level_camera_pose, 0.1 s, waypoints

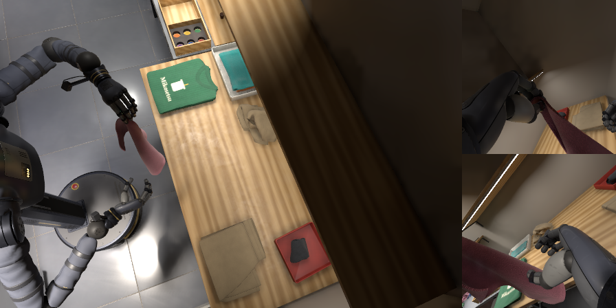R -291 1085 236, 10 14 99, 99 0 -10, 44, tips 15 18 124, 21 76 125, 4 77 125, -13 77 122, -27 79 110. L -293 858 403, 46 69 -55, -45 72 53, 0, tips 16 -47 121, 21 -57 125, 3 -56 124, -13 -52 122, -27 -54 109. Base. Camera 2136, 7 95 32, 100 -7 0
R427771309510514599599500490044t500500500i500500500m500500500r500500500l500500500 L427714351546569445455572553000t500500500i500500500m500500500r500500500l500500500 B500500500

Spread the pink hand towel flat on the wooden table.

R427771311502514599600500498045 L427714351547569445454572552000t505469480i498522489m501509495
